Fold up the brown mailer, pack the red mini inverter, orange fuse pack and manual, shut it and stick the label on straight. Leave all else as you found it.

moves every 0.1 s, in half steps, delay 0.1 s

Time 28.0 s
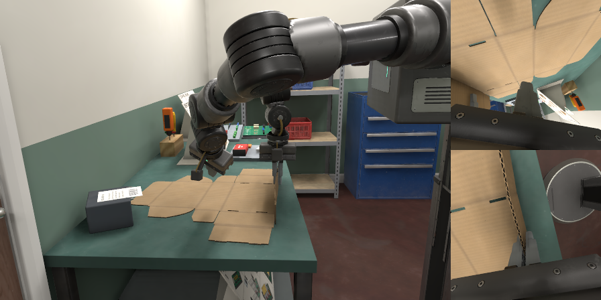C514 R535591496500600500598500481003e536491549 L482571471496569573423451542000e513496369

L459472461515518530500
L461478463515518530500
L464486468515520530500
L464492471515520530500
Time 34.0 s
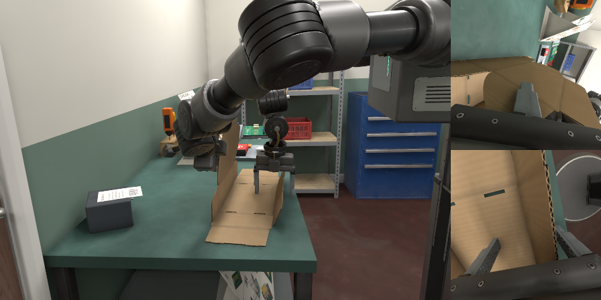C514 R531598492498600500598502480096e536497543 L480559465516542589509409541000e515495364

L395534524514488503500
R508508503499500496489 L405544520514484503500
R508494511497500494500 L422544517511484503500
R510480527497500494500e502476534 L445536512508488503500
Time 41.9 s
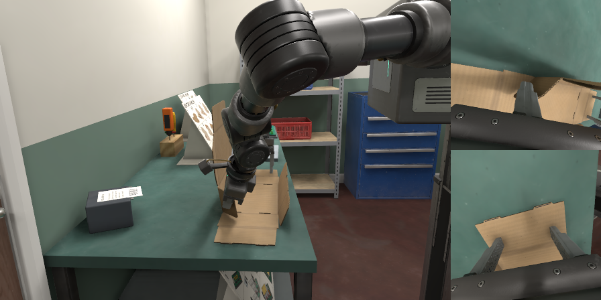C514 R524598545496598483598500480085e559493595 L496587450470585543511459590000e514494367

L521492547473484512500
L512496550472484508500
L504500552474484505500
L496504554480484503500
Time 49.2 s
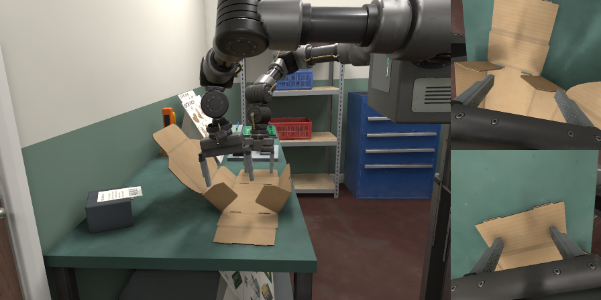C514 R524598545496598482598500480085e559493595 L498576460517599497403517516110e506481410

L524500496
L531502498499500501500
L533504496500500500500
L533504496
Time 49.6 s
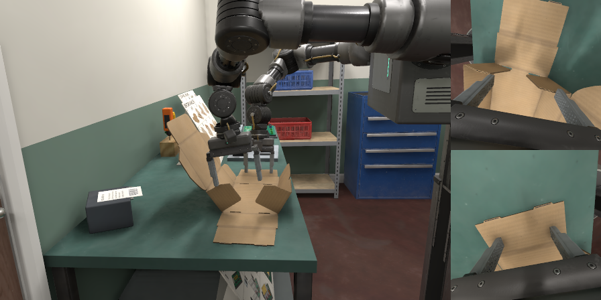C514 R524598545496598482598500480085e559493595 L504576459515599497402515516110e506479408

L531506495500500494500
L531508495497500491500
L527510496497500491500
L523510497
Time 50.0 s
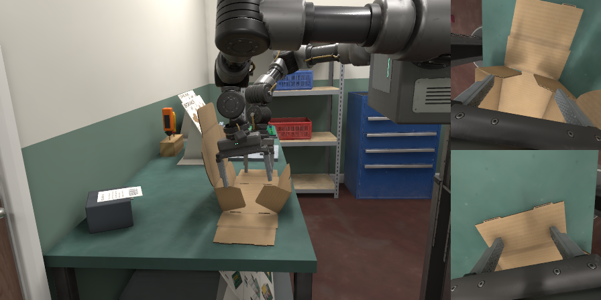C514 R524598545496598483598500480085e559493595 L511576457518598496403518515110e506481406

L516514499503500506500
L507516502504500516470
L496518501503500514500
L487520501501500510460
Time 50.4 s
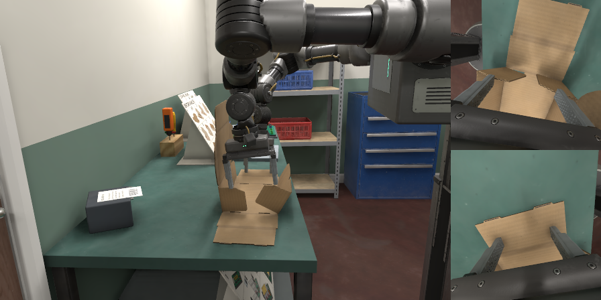C514 R524598545496598483598500480085e559493595 L512578457510600498402510515097e506482405

L486516503501500510462
L489518503501502513466
L491522503503502511500
L493524501500500508500
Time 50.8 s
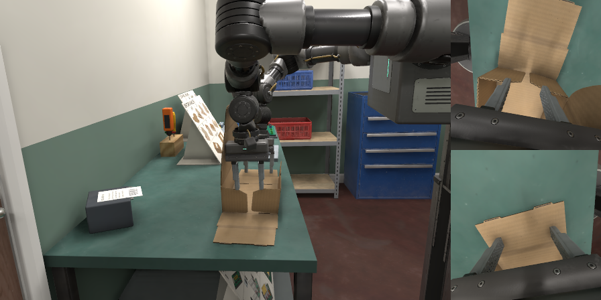C514 R524598545496598483598500480085e559493595 L510580458502600500401502516047e505483405

L496522501
hold
hold
hold
R484490504494500506460 L497520500501500499500
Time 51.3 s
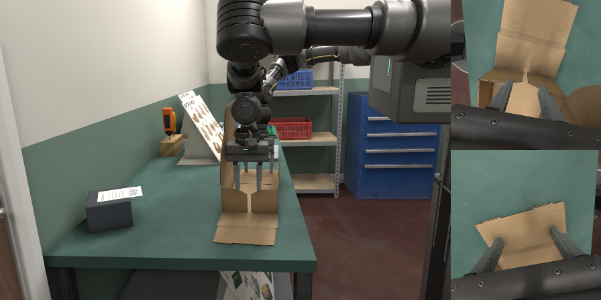C514 R524598545496598483598500480085e559493595 L509581458500600499401500516046e505483406

R463468508486500511460
R438460511479498518460
R425470509473498521460
R419480509470498524460e527512524
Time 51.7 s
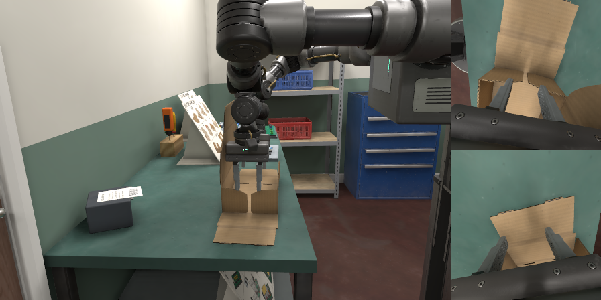C514 R516592547487595472598507480054e565493601 L509581458500600499401500516046e506483405

R421482507470498524460
R428492492470500524460
R437504472470500524472
R450512454476500518500
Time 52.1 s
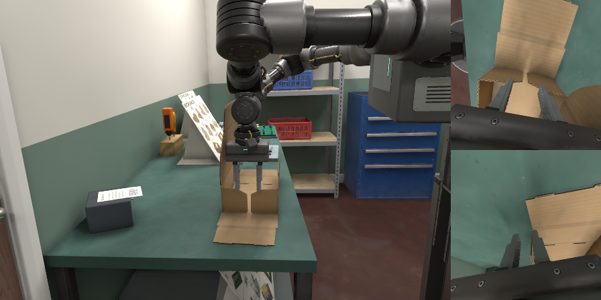C514 R501589547472583452596519478007e568499603 L509581458500600499401500516046e505483405

R464512443483500514500
R482508442
R503504455499500504500
R523500475501502504500
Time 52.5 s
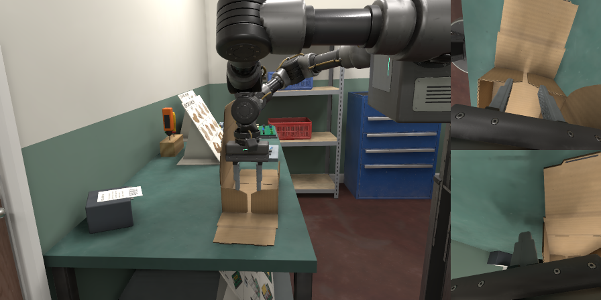C514 R496590535465575444594526477000e566505600 L509581458500600500401500516046e505483405

R544504493503504506500
R552504496506502503500e528494526
R552504488508502500500e515490516
R543502475514502497500e499488501
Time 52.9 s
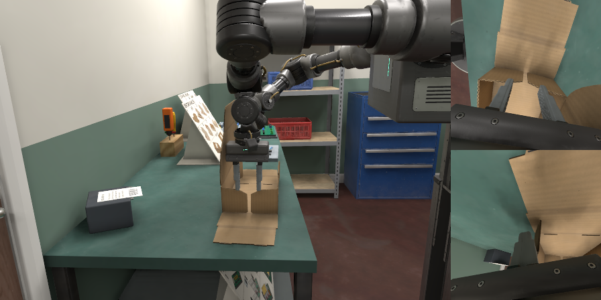C514 R505590533462576447593529476000e571504605 L509581458500600499401500516046e505483405

R540506467520502495500e480488486 L499520499
R532506458523502495500e462486470
R526508455524504496500e450484457
R515506452526504495500
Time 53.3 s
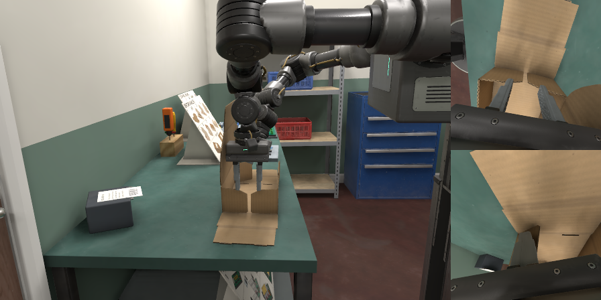C514 R513591526463584460593530478000e565501599 L509581458500600499401500516046e505483405

R505506451526504495500
R495508449524504499500
R487508449524506505500
R475508452522506512500
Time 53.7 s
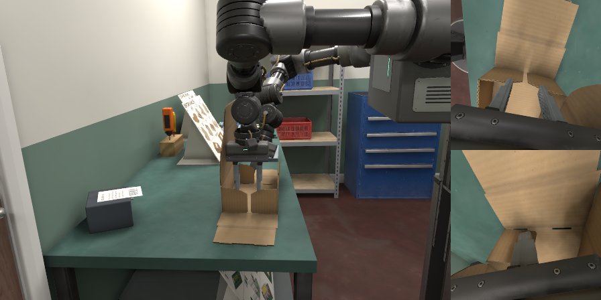C514 R514592516463590477592533480000e551499583 L509581458500600500401500516046e505483405

R464506454520506520500
R454504461518506527500
R451502470515506527500e470508426
R465502481510504516500
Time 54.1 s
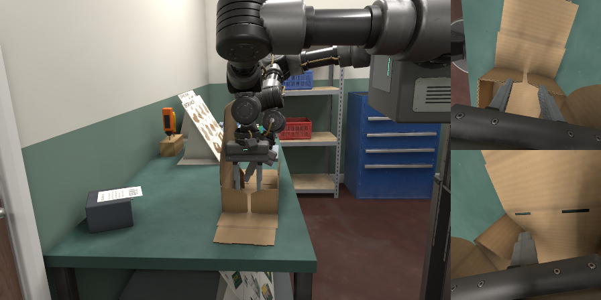C514 R507593507449585491585549482000e543501567 L509581458500600500401500516046e505483405

R485502496
R517502514494498489500
R539502532485494476500
R542500549476492473500
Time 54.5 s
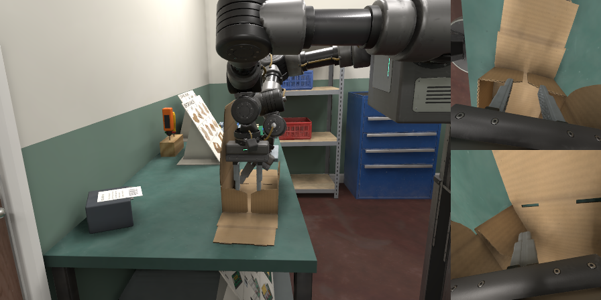C514 R507592507449586491586549482000e544500571 L509581458500600500401500516046e505483405

R537498558473492476500
R540496564478486483500
R549492564485480487500e571486599
R563492564497474489500e560478576
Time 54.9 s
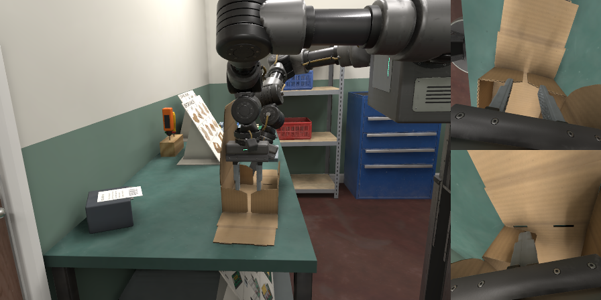C514 R518591521465590472594532485000e558498593 L509581458500600500401500516046e505483405

R574492562507468490500e547468554
R581494560513466490500e545472549
R581494558514466492500e542474540
R579500541516466490500e522478523
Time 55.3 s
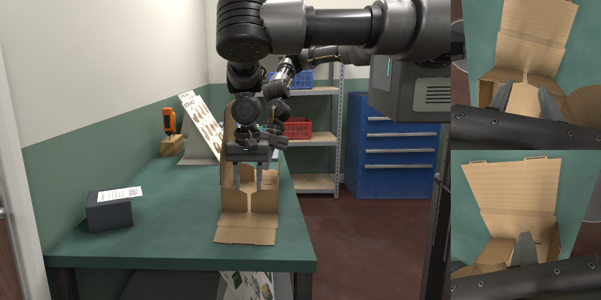C514 R533589532476593472596527506000e568493604 L509581458500600500401500516046e505483405

R569502516516466490500e499482501
R555508488514470492500e473492473
R533508465511476494500
R508508453507486496500
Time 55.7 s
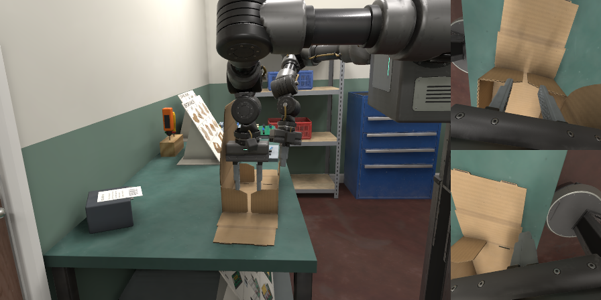C514 R548590532488597478593519532000e564491600 L509581458500600500401500516046e505483405

R482502453
R458502474500496500500
R441502496500494500500
R432502502500494500500
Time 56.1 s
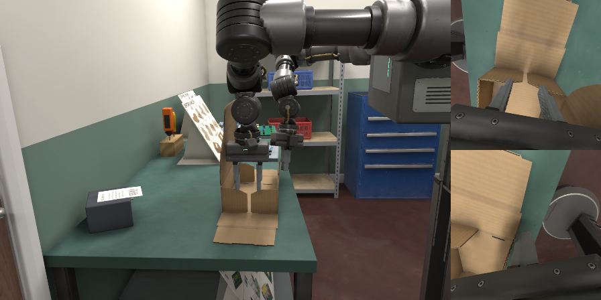C514 R543590526489597478591519536000e558490594 L509581458500600500401500516046e505483405

R431502492501492501500e478490474
R434504475501492501500e469494463
R444506462500492503500e468498456
R457508450500490503500e467504451
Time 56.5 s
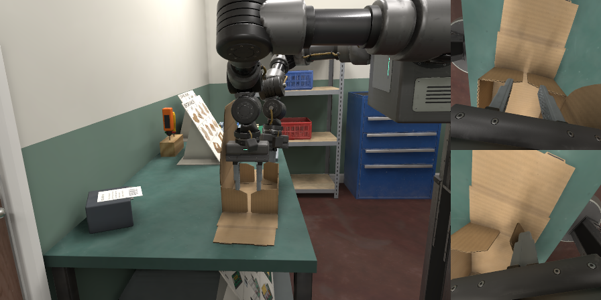C514 R530591524490597478589519541000e552489586 L509581458500600500401500516046e505483405

R468508442501490504500
R485510436503492503500
R499510436501492501500
R514506437501490501500
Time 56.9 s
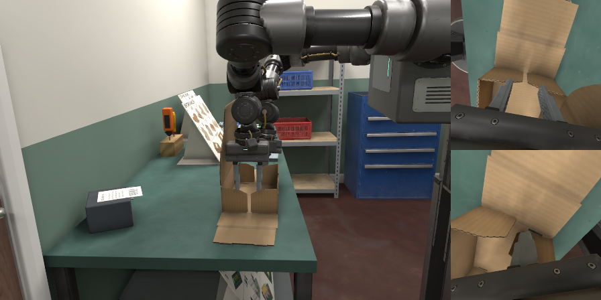C514 R525592510489597479585520548000e545492575 L509581458500600500401500516046e505483405

R523502444500490503500
R517502466
R504502487500498500500
R499502499
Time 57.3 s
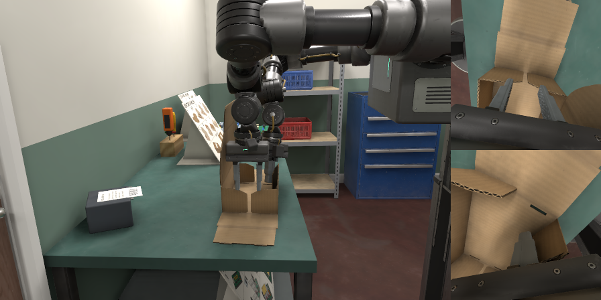C514 R529592502489597478583521552000e543493569 L509581458500600500401500516046e505483405

hold
hold
hold
R481494532501486501500
R468484562503474506500
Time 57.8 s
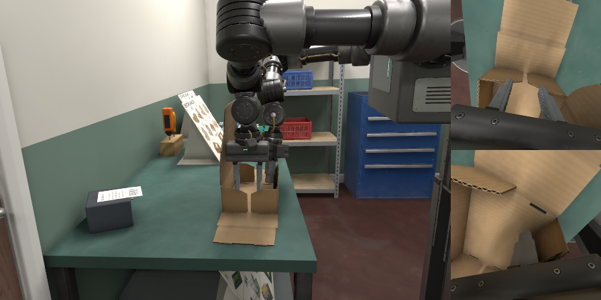C514 R529592502489597478582521553000e543492571 L509581458500600500401500516046e505483405

R474462573504470507500e525450551
R488444565504470507540e526436547
R494448540510472510540
R496466518515474513540
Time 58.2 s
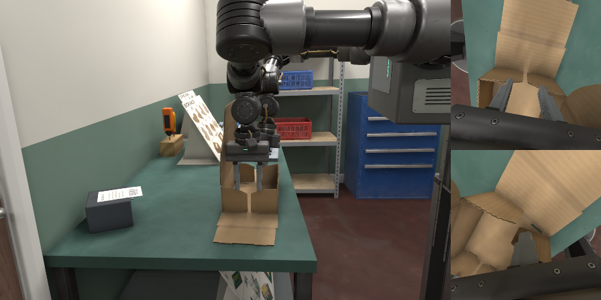C514 R525583517488597479567523570003e548481580 L509581458500600499401500516046e505483405

R494482506520476514540
R494486503520476514500
R494488500520476514500
R494488500521476516500
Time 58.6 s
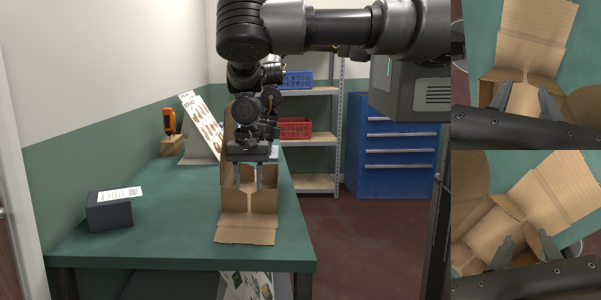C514 R525579518481598489551519584050e546475574 L509581458500600500401500516046e505483405

R494488497521476516500
R494488497520476517500
R494486497520476517500
R494486500521476516500
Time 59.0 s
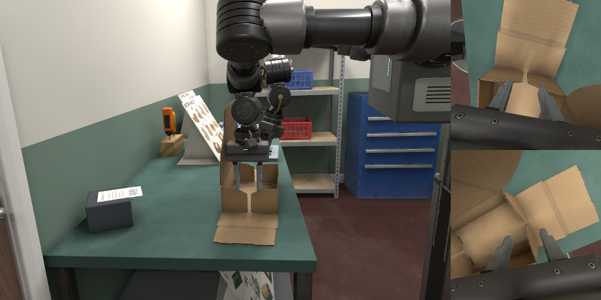C514 R524576518469595499533511594050e543471565 L509581458500600500401500516046e505483405

R493486498520476514500
R494488497520478514500
R494494497513486510500
hold
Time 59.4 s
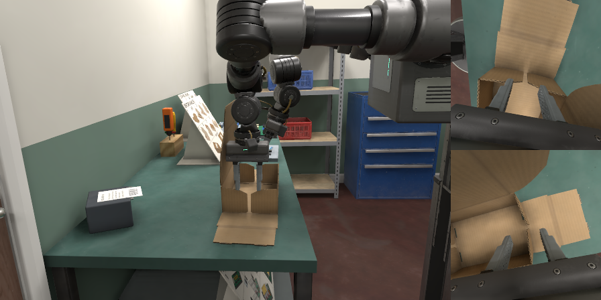C514 R524572517458591507516500599050e540468556 L509581458500600500401500516046e505483405

R496502501
hold
hold
hold
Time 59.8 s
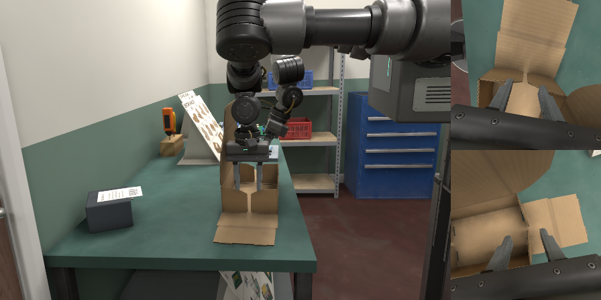C514 R524572517458591507516500599050e540468556 L509581458500600500401500516046e505483405

hold
R496504499
hold
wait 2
R487532501e496524504
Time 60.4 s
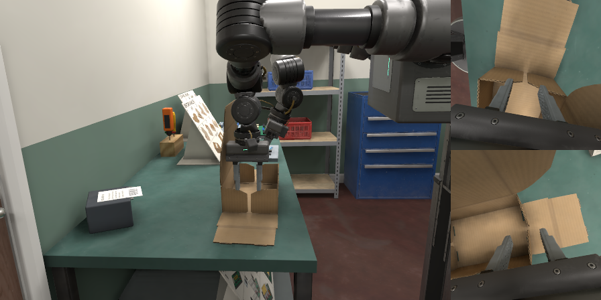C514 R524573517458591507516500599050e540468556 L509581458500600500401500516046e505483405

R476564501e493566515
R472580502e494592523
R473576504500500500462
R482552501
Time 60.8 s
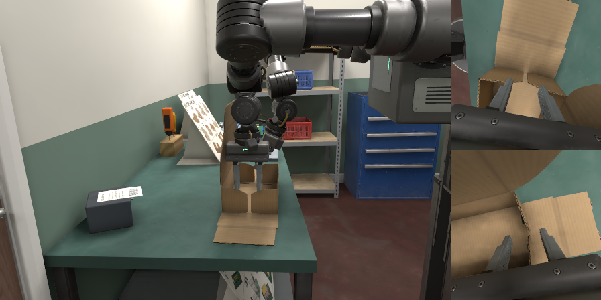C514 R519587517459591507516500599050e539484559 L509581458500600500401500516046e505483405

R487530498
R490520496
R492518497e503528509
R493512498
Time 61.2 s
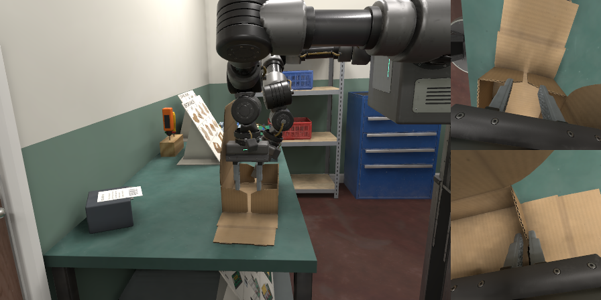C514 R517592517458591507516500599012e539489559 L509581458500600500401500516046e506483405

hold
hold
R497502500499500499488
hold
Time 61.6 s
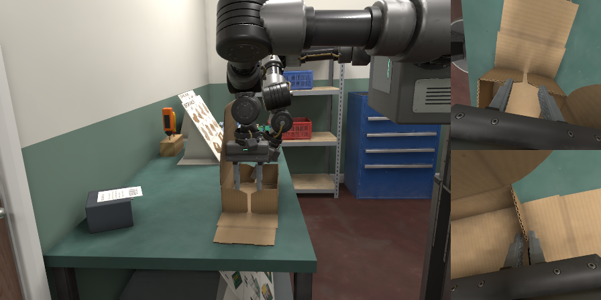C514 R517592517458591507516500599012e539490560 L509581458500600500401500516046e505483405

R497502500
hold
R497502500500500500500
hold
L497514497500500500460
R497504500 L494484494501504501460e502482493
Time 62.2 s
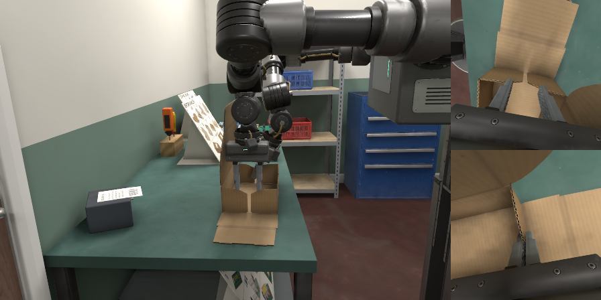C514 R517592517459591507516500599003e539490560 L509581458500600500401500516046e505483405

R497508500 L492452491506508506460e505456479
L486438486510514513460
L482448479512522519460
L478454474514526523462
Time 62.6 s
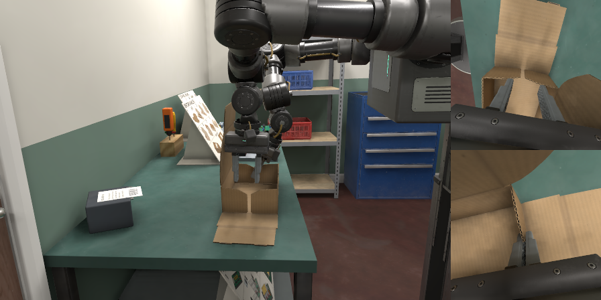C514 R517592517459591506516500599003e539490560 L507571456493600505403492524031e507474397

L476458476515526524500
L475460480515526521500
L469462483515526521500
L452472494515526521500
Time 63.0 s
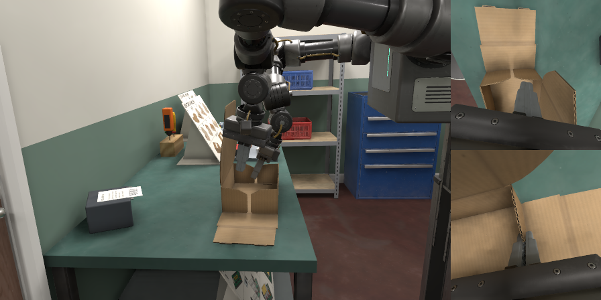C514 R517592517459591506516500599003e539490560 L502562451479596518412473540000e510471381

L435480505515526521500
L422490515515524521500e512522458
L421494522514524523500
L425498529512522521500
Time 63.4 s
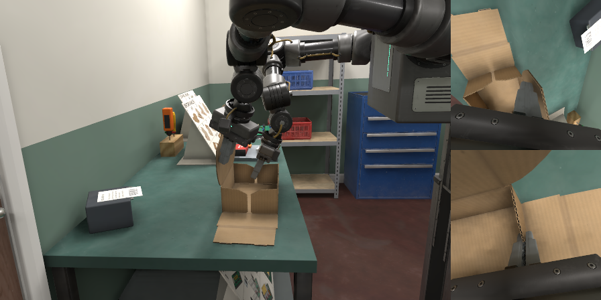C514 R517592517459591507516500599003e539490560 L487558453468588535428454552000e513475371

L440500528514520520500
L483502491514522520500
L525500448515524521500
L545504423515524521500
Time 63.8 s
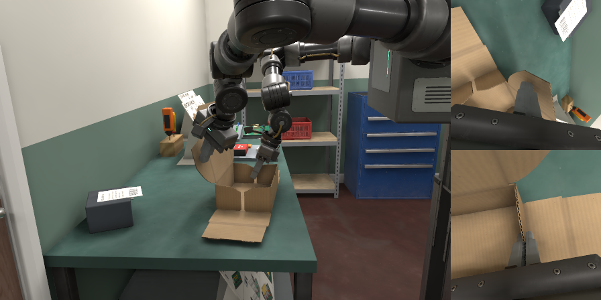C514 R517592517459591507517500599003e539490560 L481558453464580547443441557000e518482359

L548510420515524521500
L543520427515526521500e593546387
L538528433514526523500e595544405
L536536434515526524500e592540422
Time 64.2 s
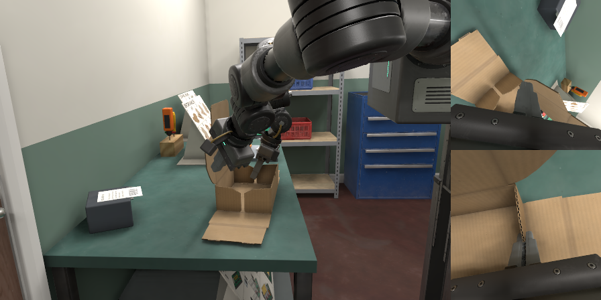C514 R517592517459591507517500599003e539490560 L490561437462568562464427558000e536492335

L535536433517526523500
L535538430515526521500
L533538431515526521500
L532538435515524521500
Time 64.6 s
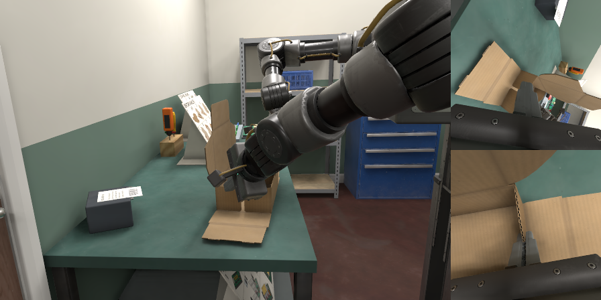C514 R517592517459591507517500599003e539490560 L499569420466553577490416553000e553497324

L530542440514522520500
L525558454510518516500
L516572471506512509500
L507570490503506503500
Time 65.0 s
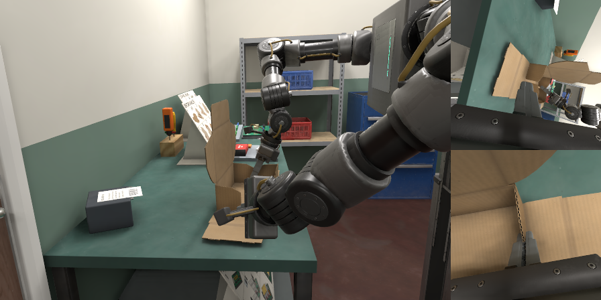C514 R517592517459591507517500599003e539490560 L504579410470544585506412547000e556502322

L501558499
L500532503
hold
hold
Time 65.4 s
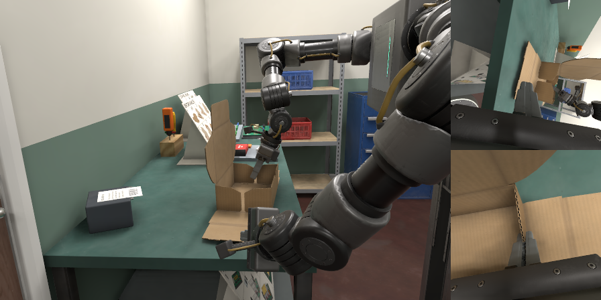C514 R517592517459591507517500599003e539490560 L504589410472543586507412546000e553507325

hold
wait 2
L500498500
hold
hold
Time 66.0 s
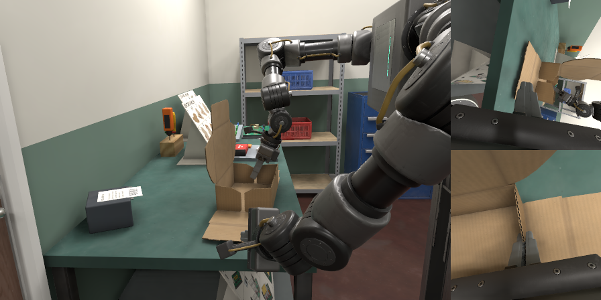C514 R517592517459591507517500599003e539490560 L504589409471543586507412546000e553506325

L499500501
hold
R501506501499498501500 L496500501
R501506504491498503500 L484500501500502500500
R503504506484498504500 L473502504499506501500
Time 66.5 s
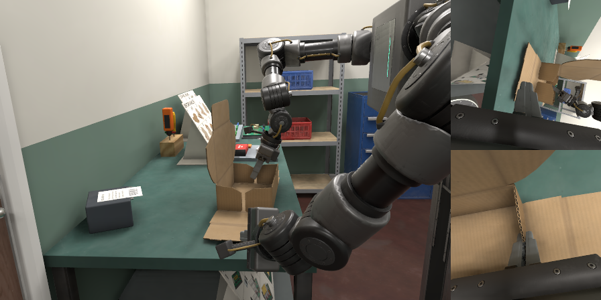C514 R517592517458591505517502599003e540491562 L503589409472543586507412546000e553507325

R501504507480498505500 L466502505499508501500
R501504507479498504500 L469500511500508500500e470504521
R501502507480498505500 L487500532500506500500e470502521
R501500507480498505500 L504500555
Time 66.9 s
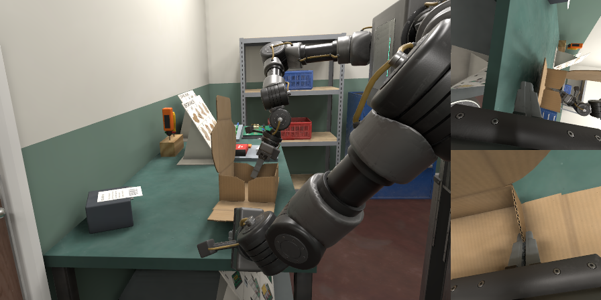C514 R517592518455589490516518597003e546493575 L498589414477543587511412546000e547507329

R501500504487500504500 L515500569
L516500571
R500502497506500500500 L513500557
R499504496514498497500 L508500540
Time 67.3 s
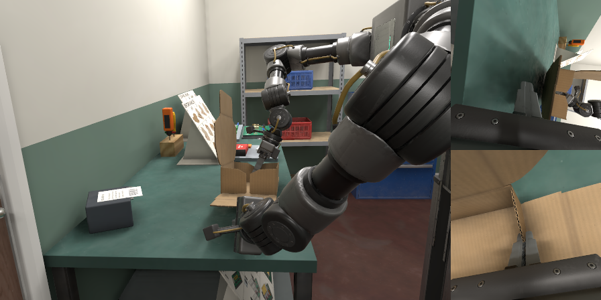C514 R517592518455589489516520597003e547494579 L500589427476543587511412546000e543510333

R499506493520498497500 L505500520
R499506493520500497500 L504496510
R499506496520500497500 L504470518496500501500
R499506496520500497500 L505442537493500501500
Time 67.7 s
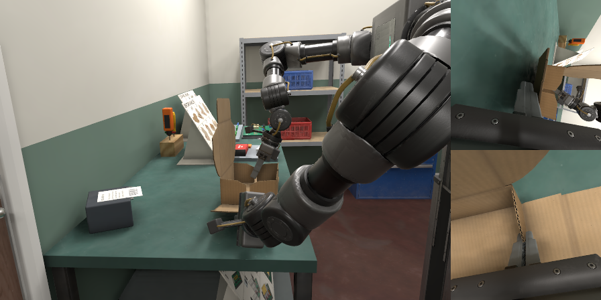C514 R517592517457590501516506599003e541492566 L501587431476544587511412547000e542510334

R499506499514500497500 L509440550491500503500
L512454555491500503520e480480511
L513472560e470492524
L513486562497502500540
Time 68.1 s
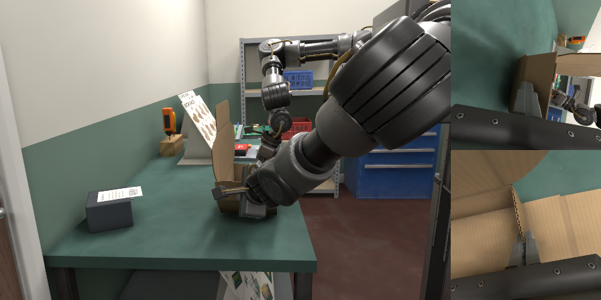C514 R517592517458591507516500599003e539491561 L504576443475548584512415552000e538505336

L513502560497502500540
L512508558496500501540
L503512558494500500540
L496510559490500501540
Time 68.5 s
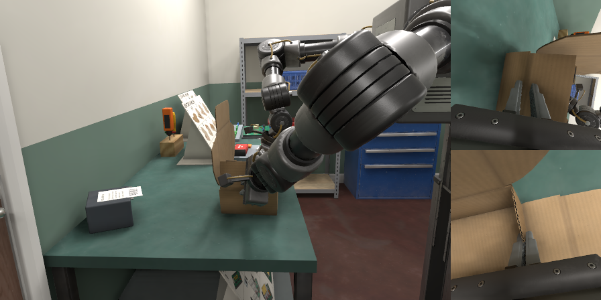C514 R517592517458591507516500599003e539491561 L506578454475550583513417554030e531509344

L496506554482500504540
L505504548473500507500e448480562
L507508533466500508500
L503512517463500508495
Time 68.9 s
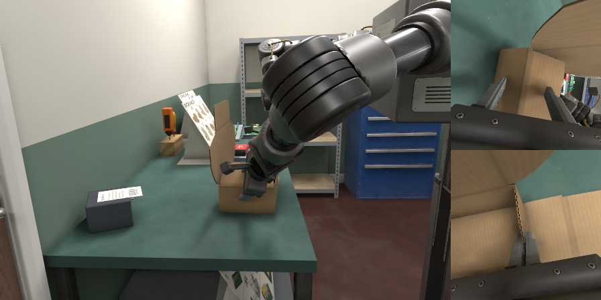C514 R517592517458591507516500599003e539491560 L507579463472565571516430570070e522506355

L500514506462500507500
L500514503460500508490
L499516499462500507500
R500506497 L499516496465500507495
